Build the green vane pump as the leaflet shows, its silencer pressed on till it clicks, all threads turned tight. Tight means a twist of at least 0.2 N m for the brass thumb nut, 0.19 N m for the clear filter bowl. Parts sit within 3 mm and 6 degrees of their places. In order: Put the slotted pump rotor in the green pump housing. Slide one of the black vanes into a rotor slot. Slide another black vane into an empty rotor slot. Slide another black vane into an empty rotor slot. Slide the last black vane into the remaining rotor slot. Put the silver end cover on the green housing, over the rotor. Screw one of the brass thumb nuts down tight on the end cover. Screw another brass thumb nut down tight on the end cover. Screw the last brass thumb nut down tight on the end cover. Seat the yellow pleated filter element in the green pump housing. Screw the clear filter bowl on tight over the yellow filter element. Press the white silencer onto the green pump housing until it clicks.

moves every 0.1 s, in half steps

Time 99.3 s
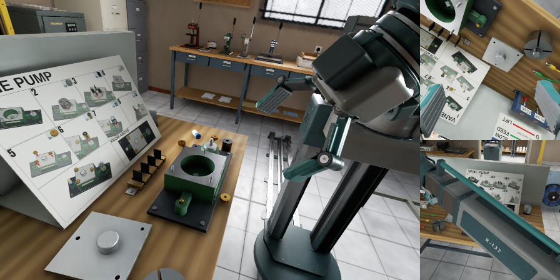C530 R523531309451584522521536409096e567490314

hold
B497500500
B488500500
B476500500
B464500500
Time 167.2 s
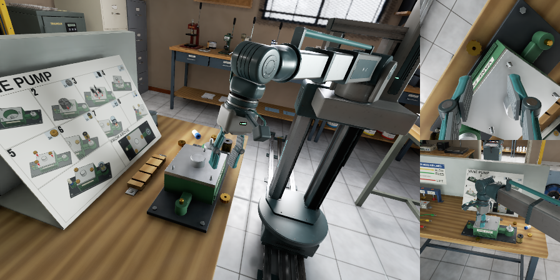C530 R516572351490599491413487453040e541517373

R546536472526364490500
R540538475520376489500
R533536481516394488500
R522526487509428491500
R513516494505460495500
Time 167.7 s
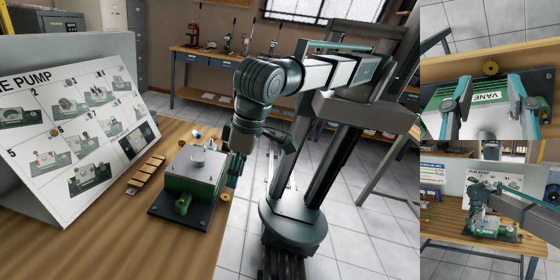C530 R523579347499600500462499407040e542522364

hold
hold
R500500500
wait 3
R490524503500488500500
R481550507500478500500
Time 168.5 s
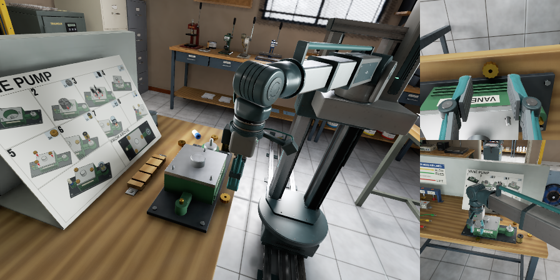C530 R523581347500600500471500404040e542523364

R477570507500476500500
R481576505500482500500
R490574503
R496568501500494500500
R500548502
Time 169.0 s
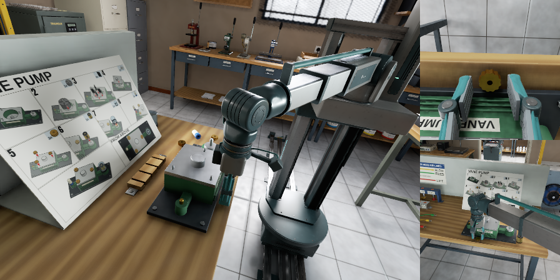C530 R520593348500600500481500402040e539535364

R500528500
hold
R500502500500500500460
hold
hold
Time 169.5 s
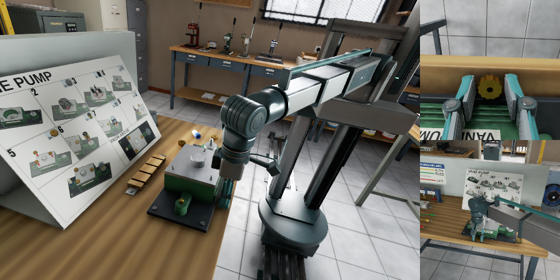C530 R520597348500600500482500402028e539538364

hold
hold
hold
hold
hold
R505476507500498500500
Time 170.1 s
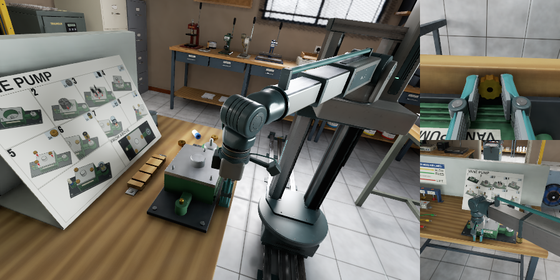C530 R520597348500600500482500402024e539538364

R510452516500494500500
R523422538500484500500
R532406559500472500500
R525396578500462500500
R507398592500456500500
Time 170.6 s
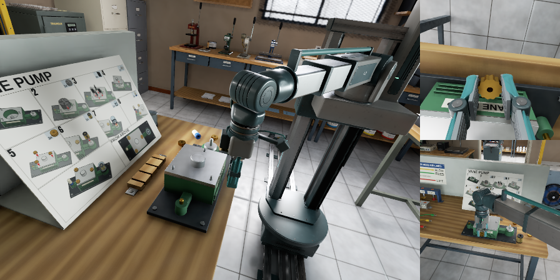C530 R524583355500600500493500400024e543526372

R464416594500454500500
R425442588500454500500
R398466576502458500500
R394484563502464500500
R416500546502474500500
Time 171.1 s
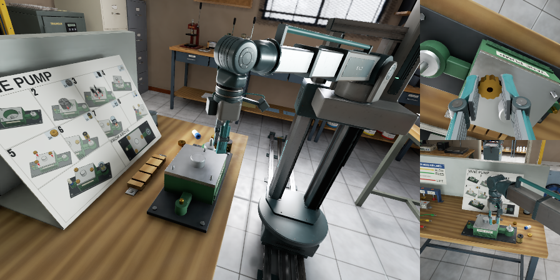C530 R511572371500600500522500403024e532516385

R443512530500482500500
R469514518
R487510506
hold
hold
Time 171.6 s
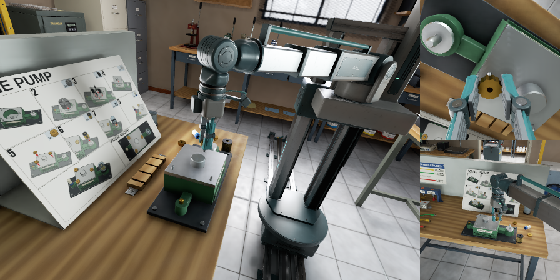C530 R504574375500600500530500405024e525518388

hold
R500508502500498500500
R498516502
R498522502
R498522500
R500516500
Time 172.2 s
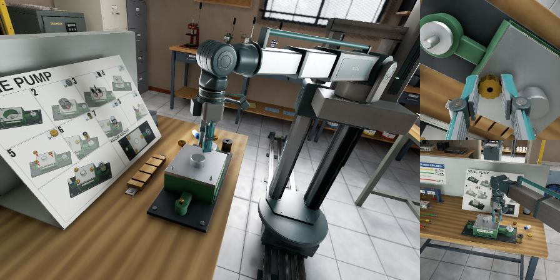C530 R504576375500600500531500405024e525520389

hold
hold
hold
R500502502502544500500
R500504502502590500500
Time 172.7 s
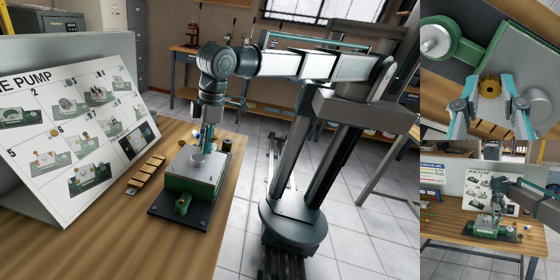C530 R504577375500600500523500403024e525521388

R500504502500630500500
R500504502500648500500
R500504502500654500500
R500504502502656500500
R500504502502656500500
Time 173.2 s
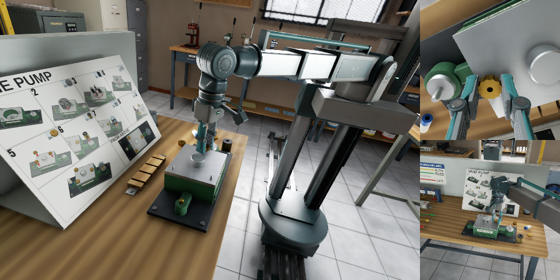C530 R504577375500600500433500426024e525521389

R500504502502656500500
R500504502500656500500
R500504500500656500500
R500504500500656500500
R500504500502656500500
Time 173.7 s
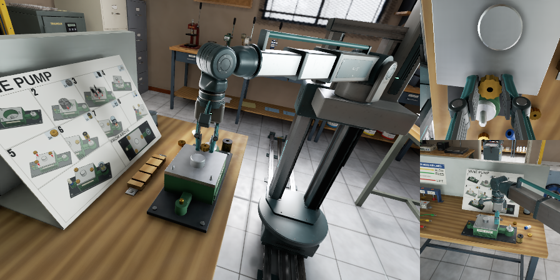C530 R504577375500600500402500518024e525521389

R500504500502656500500
R500504500502656500500
R500504500500656502500
R500504500500656502500
R500504500500656502500
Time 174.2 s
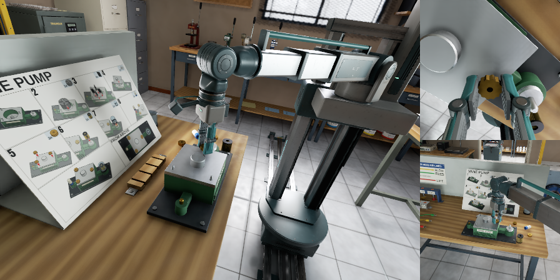C530 R504577375500600500455500589024e525521389

R500504500500656500500
R500504500500656500500
R498504500500656500500
R498504500500656500500
R498504500500656500500
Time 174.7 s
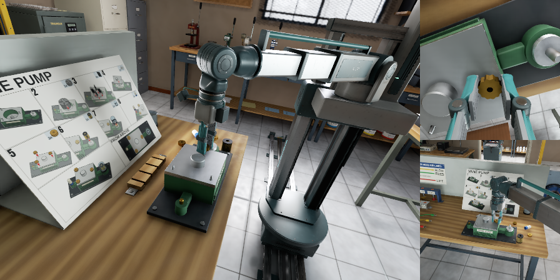C530 R504577375500600500553500585024e525521388

R498504500500656500500
R498504502502656500500
R498504502502656500500
R498504502502656500500
R498504502500656500500
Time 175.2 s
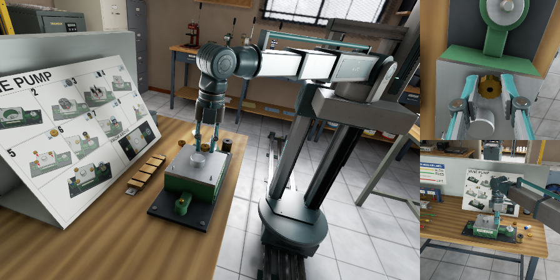C530 R504577375500600500599500488024e525521388

R498504502500648502500
R498504502502618500500
R500504502502580500511
hold
R500504502500520500500
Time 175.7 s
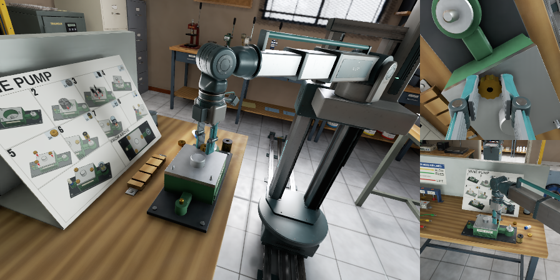C530 R504577375500600500574500433024e525521388

hold
hold
hold
R500500500500492500500
R500500500500454500500
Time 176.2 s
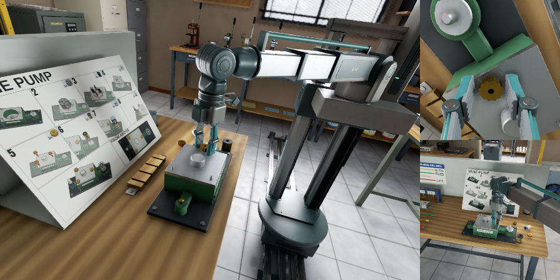C530 R504578375500600500572500430036e525522389

R500500500500410500500
R500500500500374500500
R500498500500354500500
R500498500500348500500
R500498500500346500500
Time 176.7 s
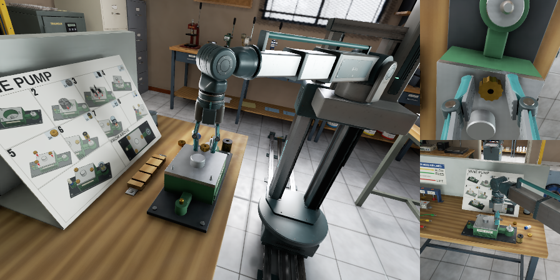C530 R504578375500600500600500508035e525521389

R500500500500346500500
R500500500500344500500
R500500500500344500500
R500500500500344498500
R500500500500344498500
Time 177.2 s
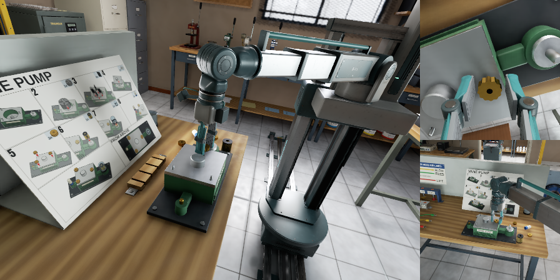C530 R504578375500600500545500589035e525521389

R500500500500346498500
R500500500500346500500
R500498500500346500500
R500498500500344500500
R500498500500344500500
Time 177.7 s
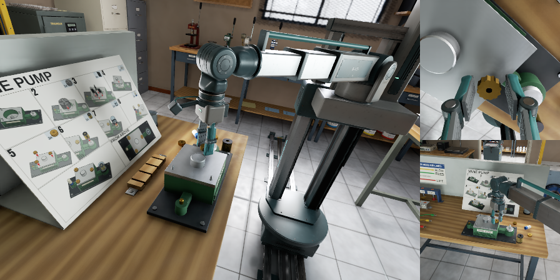C530 R504577375500600500456500590035e525521389

R500500500500344500500
R500500500500344500500
R500500500500344500500
R500500500500346498500
R500500500500346498500
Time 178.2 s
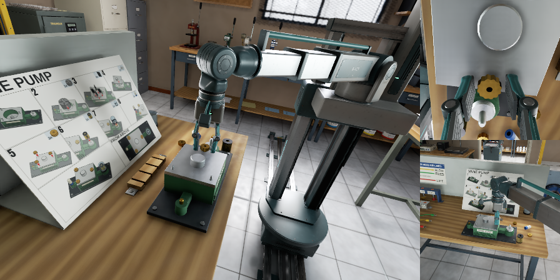C530 R504577375500600500400500498035e525521389

R500500500500346500500
R500500500500344500500
R500500500500344500500
R500498500500344500500
R500498500500344500500
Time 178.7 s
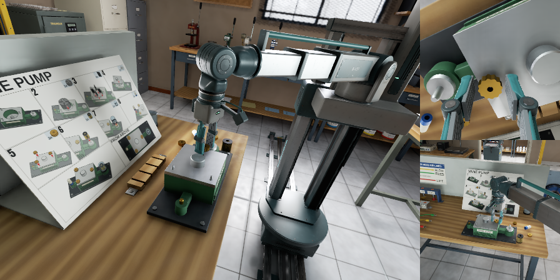C530 R504577375500600500450500413035e525521389

R500498500500344500500
R500500500500352500500
R500500500500390500500
hold
R500500500
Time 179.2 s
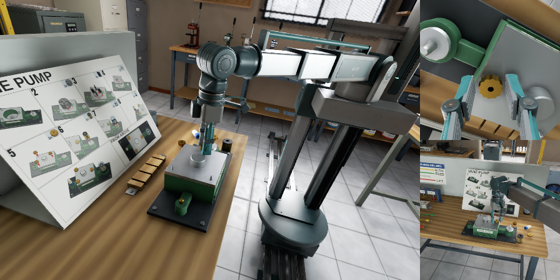C530 R504577375500600500525500403035e525521389

R500500500500492500464
hold
hold
hold
hold
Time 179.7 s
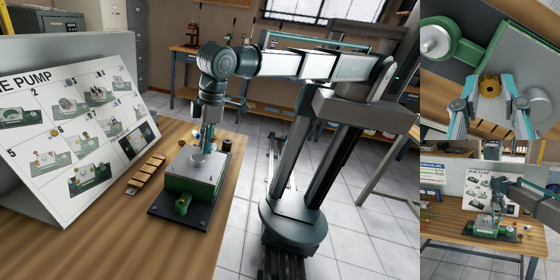C530 R504577375500600500527500404025e525521388

hold
hold
hold
R500500502500544500500
R500500502500590500500
R500500502500630500500
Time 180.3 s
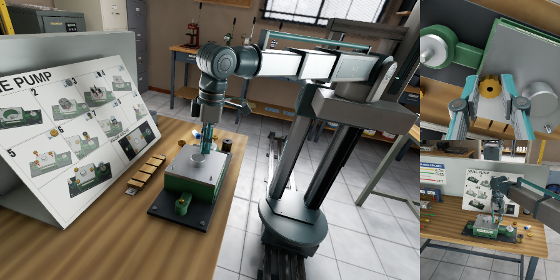C530 R504577375500600500503500400025e525521389

R500500502500646500500
R500500500500652500500
R500500500500654500500
R500500500500654500500
R500500500500654500500
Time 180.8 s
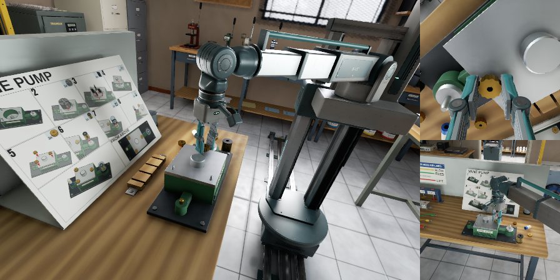C530 R504577375500600500424500436025e525521389

R498500500500654500500
R498500500502654500500
R498500500502654500500
R498500500502654502500
R498502500500654502500
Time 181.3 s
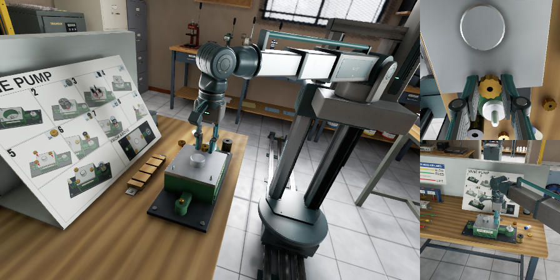C530 R504577375500600500409500541025e525521388

R498502500500654502500
R498502500500654502500
R498502500502654502500
R498502500502654502500
R498502500502654502500
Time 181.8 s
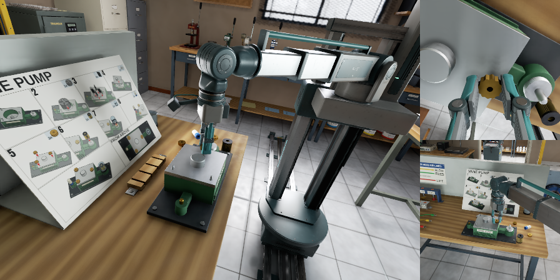C530 R504577375500600500487500599025e525521388

R498502502502652502500
R498502502502652502500
R498502502500654502500
R498502502500654502500
R498502502500654500500
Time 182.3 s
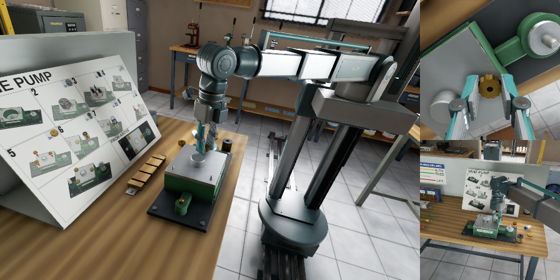C530 R504577375500600500577500564025e525521389

R498502502502654500500
R498502502502654500500
R498502502502654502500
R498502502502654502500
R498502502502648502500
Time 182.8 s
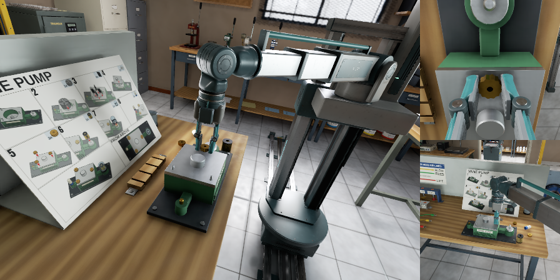C530 R504577375500600500595500468025e525521388

R498502502500616500500
R498502502500578500511
R500502502502542500500
hold
hold
